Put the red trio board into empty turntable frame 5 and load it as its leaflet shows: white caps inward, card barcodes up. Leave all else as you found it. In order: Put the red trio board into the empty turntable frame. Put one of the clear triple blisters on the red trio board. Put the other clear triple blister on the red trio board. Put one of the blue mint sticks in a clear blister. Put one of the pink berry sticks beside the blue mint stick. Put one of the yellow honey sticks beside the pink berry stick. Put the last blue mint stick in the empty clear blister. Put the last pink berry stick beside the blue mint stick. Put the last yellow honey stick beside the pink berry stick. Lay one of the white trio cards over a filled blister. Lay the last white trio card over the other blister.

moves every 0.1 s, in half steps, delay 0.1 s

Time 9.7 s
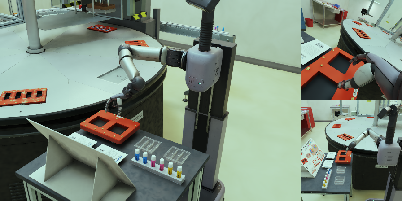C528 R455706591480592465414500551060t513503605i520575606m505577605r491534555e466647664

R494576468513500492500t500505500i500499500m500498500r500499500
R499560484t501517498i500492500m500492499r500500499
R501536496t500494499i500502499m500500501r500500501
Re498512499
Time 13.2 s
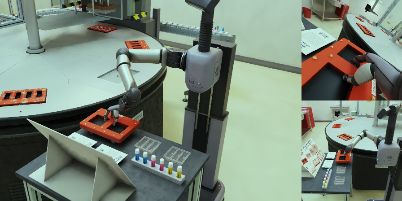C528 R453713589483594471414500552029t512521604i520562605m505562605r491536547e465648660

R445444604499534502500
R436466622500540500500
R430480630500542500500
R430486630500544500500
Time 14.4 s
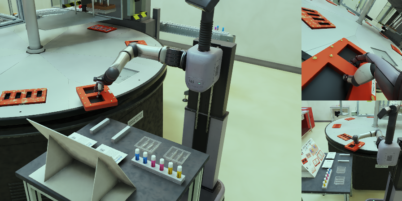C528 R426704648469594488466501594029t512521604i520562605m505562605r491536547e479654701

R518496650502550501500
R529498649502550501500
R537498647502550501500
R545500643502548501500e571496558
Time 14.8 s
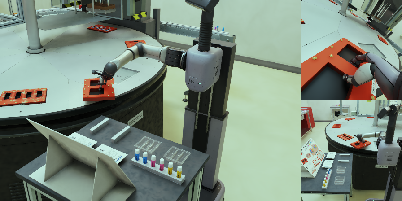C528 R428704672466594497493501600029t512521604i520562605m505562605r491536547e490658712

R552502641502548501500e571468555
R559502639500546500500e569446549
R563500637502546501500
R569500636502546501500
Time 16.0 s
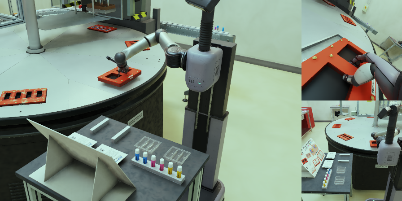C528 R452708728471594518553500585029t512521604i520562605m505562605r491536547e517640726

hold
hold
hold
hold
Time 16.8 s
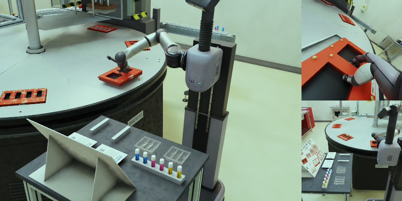C528 R452708728471594518554500584029t513521604i520562605m505562605r491536547e517640726

hold
R502492494
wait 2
R498494513
R493496532
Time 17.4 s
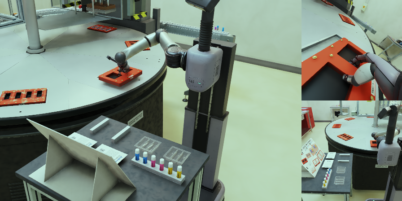C528 R452708728471594518554500584029t512521604i520562605m505562605r491536547e517640726

R485500561498498499500
R478502583
R474504598
R476504599501498498500
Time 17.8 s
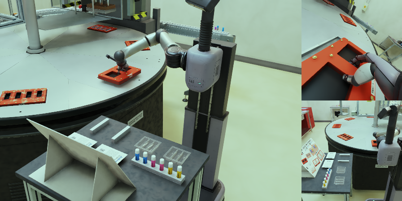C528 R449709740471594517553501585029t513521604i520562605m505562605r491536547e517640726

R480508580
R487510555
R494508528
hold
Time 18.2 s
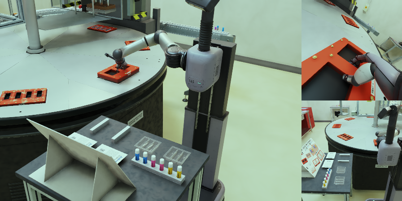C528 R446712751472595517553500585029t513521604i520562605m505562605r491536547e516642726

hold
R502494497
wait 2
R502496497
R502500497
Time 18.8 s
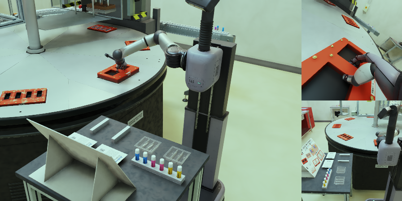C528 R446712752472594517553500585029t513521604i520562605m505562605r491536547e516642726

R502504497500498500500
R502506497
R502508497
R502508497
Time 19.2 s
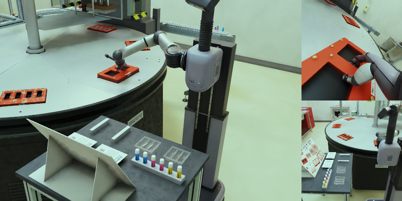C528 R446714752472595517552500585029t513521604i520562605m505562605r491536547e515643726

R504508495
R504506495
R502506497t506535483
R502504497
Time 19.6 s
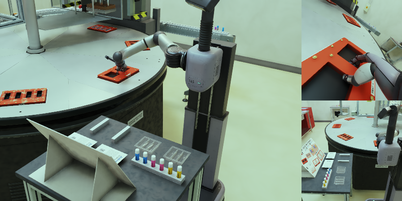C528 R446716752472595517552500586029t513521604i520562605m505562605r491536547e515644726

R502504497
hold
hold
hold
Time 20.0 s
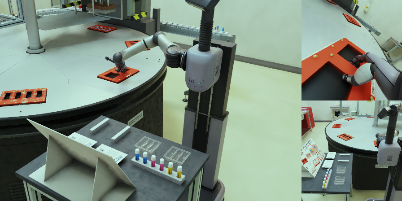C528 R446718752472594517552500586029t514521604i520562605m505562605r491536547e514644726

R502500497t504528490i498485496m500486496
Rt501510498i499495499m500495499
Rt500499500i500501500m500501500
Rt500498500i500502500m499502500
Rt500498500i500503500m500503500
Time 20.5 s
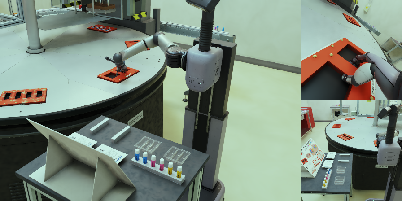C528 R446718752472594517552500586033t514518605i520564605m505564605r491536547e514644726

Rt500497500i500504500m500504500
Rt499491500i500507500m500508500r500499504
R500498497t499493500i500503500m500508500r500498505
Ri500499500m500507500r500498505
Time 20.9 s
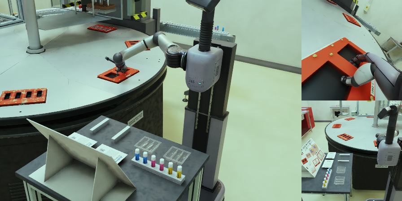C528 R446718752472594517552500586046t513512605i520570605m505570605r491534550e514645726

Rt499499500i500498500r500499504
Rr500500503
hold
Rm499500500
Rm499499500r500500501
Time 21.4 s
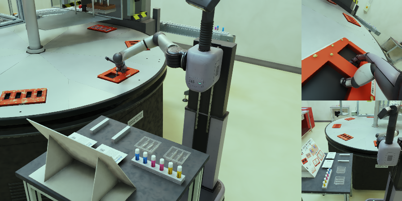C528 R446718752472594517552500586047t513510605i520568605m505572605r491534555e514645726

Rm499498500
Rm500498500
Rm500498500
R500494497t500503500i500498500m500496500
R499476494m500495500
R497454488499498502500t500502500m500495500
R481438456499488504500t500503500i500498500m500499500
R462434417500474507500t500509499i500495500m500497500r500500499
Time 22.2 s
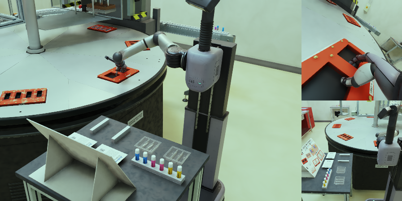C528 R445714751472594516552501586042t513513605i520566605m505568605r491534555e515642726

R442446377498462509500t501512498i499494499m500495499r500500497
R430462353499456512500t500498500i500501500m500498500r500500501
R422476340499452512500r500500501
R421482334498450513500
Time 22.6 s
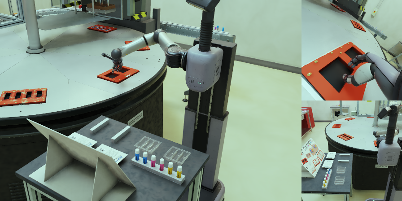C528 R436706733464593510534503594032t513519604i520563605m505565605r491534555e512640724

R418482332498448513500t500496500
R419482330498448513500
R419482330498448513500
R420482333498448513500
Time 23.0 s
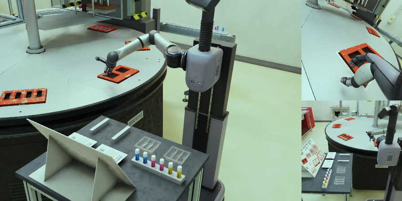C528 R423703707457590498507505600040t513513604i520565605m505566605r491534555e501642720

R422484330498448513500
R427482331498448513500
R437484326498448513500
R451484321498448513500
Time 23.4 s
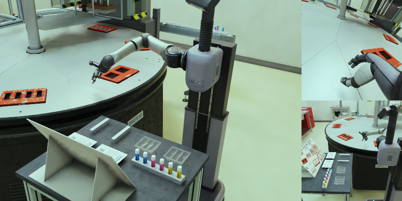C528 R411701680454587484478506597040t513513604i520565605m505566605r491534555e490646712

R472486317499448512500
R490488316500450510500
R516490315502452507500
R538490319505454506500
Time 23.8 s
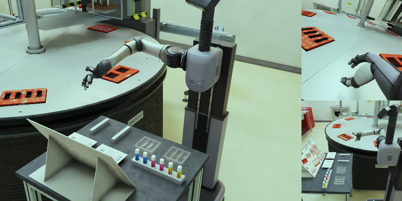C528 R406699651455585471452504588040t513513604i520565605m505566605r491534555e480649702

R563492325506458505500
R581496334506462505500
R600498342506466502500
R614500350507470500500
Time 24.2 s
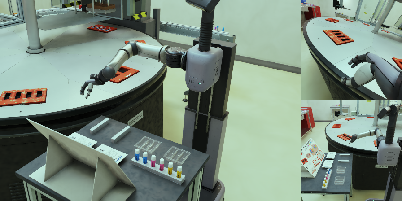C528 R415698624460585464434500575040t513513604i520565605m505566605r491534555e473651690

R627500360508474499500
R635502369508476499500e469520397
R644502377510480497500e472522390
R650504385510482497500e478526382
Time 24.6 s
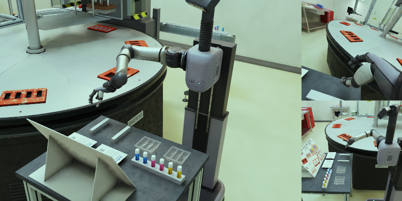C528 R435698602466586463424497564040t513513604i520565605m505566605r491534555e467653675

R656506391511484496500e488526366
R659506397511486496500e497520356
R664508403511488496500e509498344
R665508409511490496500e523472335
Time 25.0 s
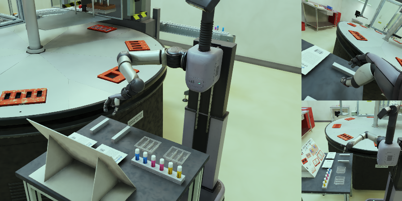C528 R459700585471589465418496557040t513513604i520565605m505566605r491534555e466656653

R665506416511490496500e538452331
R661504421512492497500
R650504429511494496500
R634504438510494497500e579444367
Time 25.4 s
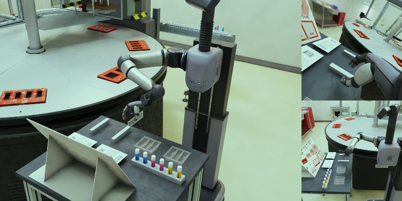C528 R485701571474592469415494553040t513513604i520565605m505566605r491534555e473650627

R614504448508496496500e574440393
R594502458507496498500e572438414
R571500468e558454439
R551502478e543468459
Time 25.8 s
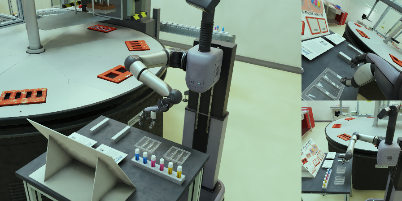C528 R502702563477593473414493551040t513513604i520565605m505566605r491534555e485641611

R531500488e528480476
Re513490490
hold
hold
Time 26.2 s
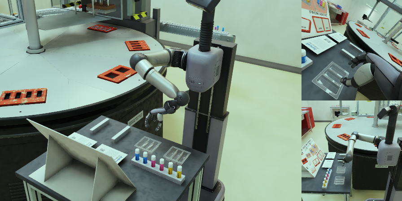C528 R507702561477594473414493550040t513513604i520565605m505566605r491534555e488639608

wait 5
R500500503
hold
hold
hold
hold
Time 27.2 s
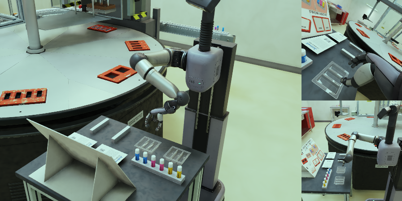C528 R507703561477594473414493550040t513513604i520565605m505566605r491534555e488639608

R500512497503500500500e506496495
R494530491505500496500e513494490
R487554480509500494500e526492479
R483574472513500492500e525510476
R481582471513500492500e524528475
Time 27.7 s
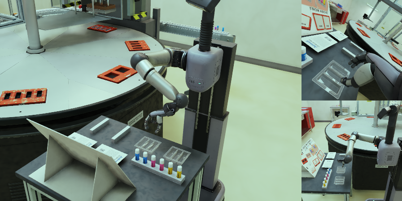C528 R506708559479595476414493550040t513513604i520565605m505566605r491534555e491638606

R484584475512500494500
R489570484
R493554492504498498500
R500532497
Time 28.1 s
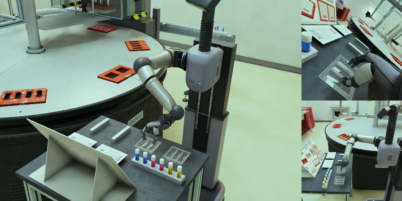C528 R503721556482597482414493550040t513513604i520565605m505566605r491534555e493645603

hold
hold
hold
Rt500504500i500496500m500496500
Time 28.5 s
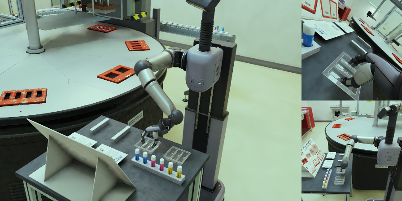C528 R503724555482597483413493549040t513513604i520566605m505566605r491534555e494646603

Rt500505500i500495500m500495500
Rt500505500i500499500m501500500
R502498501t500500501i500499500m500499500
Rt500504499i500498499m500497499
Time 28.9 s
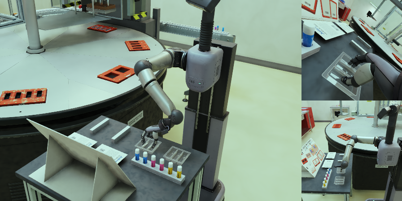C528 R503724555482597483413493549035t513516604i520564605m505564606r491534555e494646603

Rt500508498i499494499m500494498r500500498
Rt501512498i499494499m500494498
Rt501511498r500500497
hold
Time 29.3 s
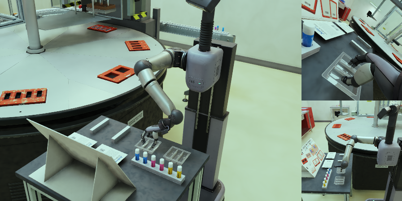C528 R503724556482597483413493549033t513517604i520562605m505562605r491534553e494646603

Rr500500498
Rr500500498
hold
Rr500500498
R502494501
R502476501r500501498
R502448501
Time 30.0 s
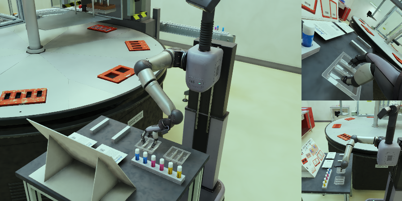C528 R503723556482597483413493549033t513517604i520562605m505562605r491534549e493645603

R500410500e495438514
R495382504r500501499e492414524
R468376523500498500500e474404548
R433388547500496500500e449412579
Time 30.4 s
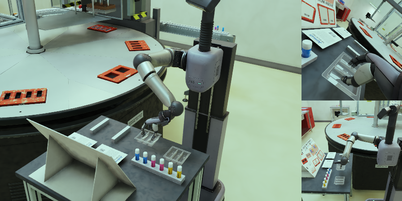C528 R502707556482597482413493549033t513517604i520562605m505562605r491535548e492634606

R392422574500492500500e423436610
R366454592500490500500e411462633
R351478603502490501500
R347490608502490501500
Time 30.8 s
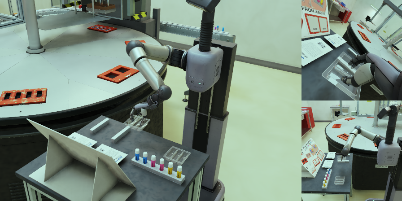C528 R483698568483597481411493545033t513517604i520562605m505562605r491535548e479626625

R347492608502488501500
R349492609500488500500
R350492611500490500500
R354494616e476556676
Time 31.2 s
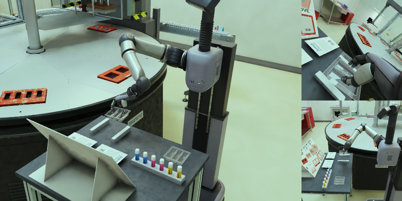C528 R458696585485597480408493539033t513517604i520562605m505562605r491535548e469627652

R361496623502500501500e489580672
R372498634502508501500e505602668
R387500648502516501500
R403504657500524500500
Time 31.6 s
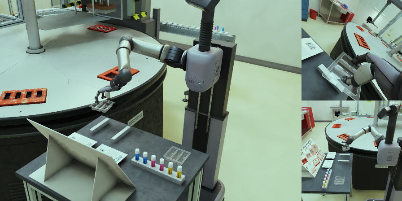C528 R436695606484597481409493541033t513517604i520562605m505562605r491536548e469641679

R420506667500534500500
R435510674502542501500
R452510681502550501500
R464512685502556501500
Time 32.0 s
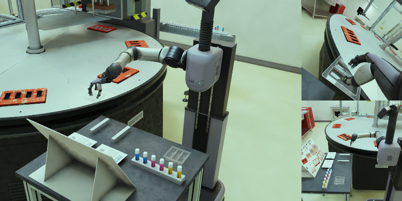C528 R424697632481597484418494557033t513517604i520562605m505562605r491536548e478663697

R477512688502562501500
R490512687502566501500
R501512683502568501500
R509510676503568500500
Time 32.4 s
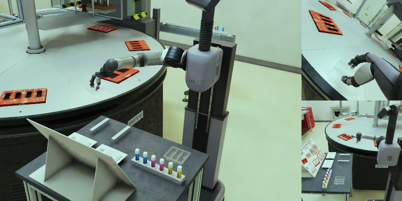C528 R421699661477597491441494581033t513517604i520562605m505562605r491536548e490674706

R515510671503568500500e556532532
R520510664502568501500
R523510660502568501500
R529512656502568501500e541486535
